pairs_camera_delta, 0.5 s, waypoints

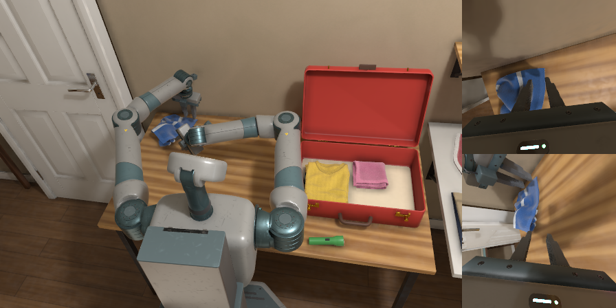R -222 -48 1739, -37 7 93, 54 83 15, 40. L -201 -191 1926, 4 51 86, 95 25 -19, 33. Base. Camera 2050, -11 -69 -72

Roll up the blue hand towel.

R: position x=-51 y=-12 z=+61 rotation rx=+4.2 ry=-2.9 rz=+6.3 | L: position x=+5 y=+20 z=+27 rotation rx=+0.1 ry=+0.0 rz=+0.0 | base forward=+0 left=+0 turn_left=+0.0
